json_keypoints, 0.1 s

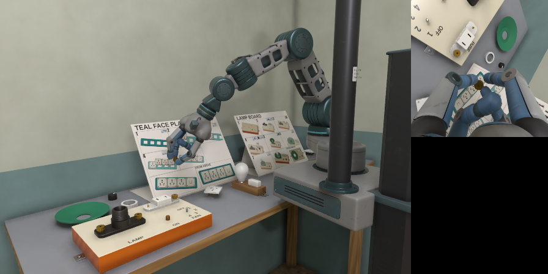R 340 426 170, 31 47 -83, 93 4 37, 15, tips 0 -18 160, 24 0 157, 0 16 157, 23 0 99. Base. Camera -506 765 374, 88 -46 -15, -47 -88 -2
{"arm": {"points": [302.8, 370.1, 269.7, 324.2, 425.3, 163.9, 356.4, 426.9, 176.9], "thumb": [0.0, -18.1, 159.8], "index": [24.2, 0.0, 157.5], "middle": [0.0, 15.7, 156.8], "ring": [23.4, 0.0, 98.6]}, "base": [0.0, 0.0, 0.000]}

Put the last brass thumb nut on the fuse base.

{"arm": {"points": [288.1, 424.6, 256.4, 306.0, 472.9, 147.5, 325.7, 472.0, 152.2], "thumb": [0.0, -12.2, 157.4], "index": [23.9, 0.0, 157.4], "middle": [0.0, 5.5, 151.7], "ring": [23.3, 0.0, 98.6]}}
